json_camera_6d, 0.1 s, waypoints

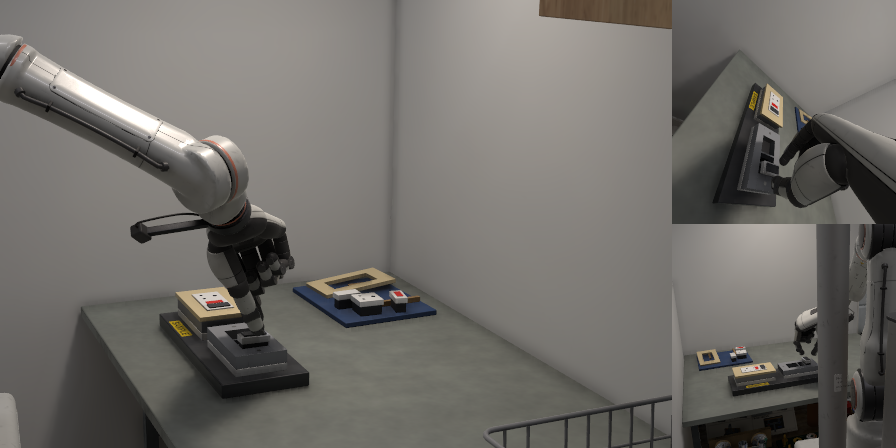R -118 137 1641, 27 91 30, -4 -30 95, 7, tips 21 50 177, 22 94 178, 8 62 105, -14 57 94, -30 55 85. Camera 1485, 1 -97 -24
{"arm": {"position": [-0.118, 0.137, 1.641], "rotation": [-0.961, 0.273, 0.048, -0.037, -0.299, 0.953], "gripper": 0.007, "thumb": [0.021, 0.050, 0.177], "index": [0.022, 0.094, 0.178], "middle": [0.008, 0.062, 0.105], "ring": [-0.014, 0.057, 0.094], "little": [-0.030, 0.055, 0.085]}}

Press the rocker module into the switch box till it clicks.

{"arm": {"position": [-0.118, 0.134, 1.644], "rotation": [-0.958, 0.162, 0.236, 0.184, -0.282, 0.942], "gripper": 0.001, "thumb": [0.022, 0.055, 0.175], "index": [0.022, 0.083, 0.177], "middle": [0.008, 0.062, 0.105], "ring": [-0.014, 0.057, 0.094], "little": [-0.030, 0.055, 0.084]}}
